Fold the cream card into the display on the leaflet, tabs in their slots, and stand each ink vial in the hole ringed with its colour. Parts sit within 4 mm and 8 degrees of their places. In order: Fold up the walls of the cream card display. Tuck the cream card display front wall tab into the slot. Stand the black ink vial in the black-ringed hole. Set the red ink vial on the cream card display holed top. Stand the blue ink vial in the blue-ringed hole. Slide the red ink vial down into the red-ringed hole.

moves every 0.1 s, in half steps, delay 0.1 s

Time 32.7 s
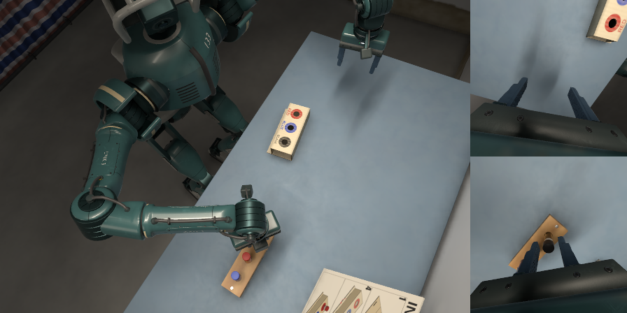C564 R486712292500600500593500537028e412648294 L563695411500600500409500542081e539644482

hold
hold
hold
R500500500500500500493
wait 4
R500476500
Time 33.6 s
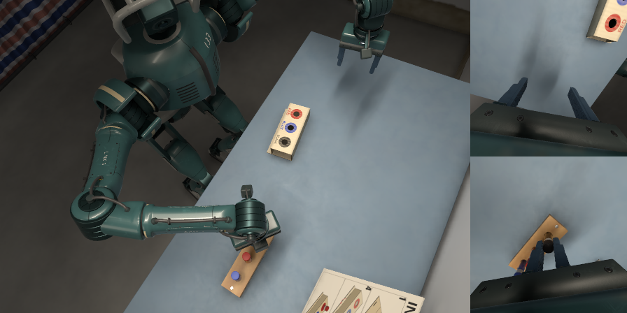C564 R486712292500600500593500537019e412648294 L563695411500600500409500542081e539644482

R500446500e499474508
R502418506
R506408518
R513426548
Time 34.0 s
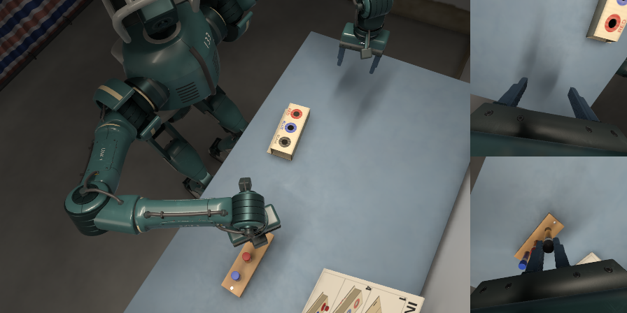C564 R487697294500600500593500537019e412642297 L563695411500600500409500542081e539644482

R523454578e524466519
R529480596e533470520
R530492603e538476521
R529500606e542480523
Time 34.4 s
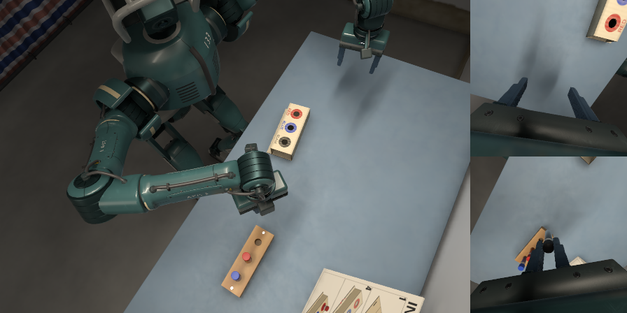C564 R492690313499600500593501537019e418636301 L563695411500600500409500542081e539644482

R531500604e548478527
R531500604e552480529
R530500603e554480535
R530502603e556482538
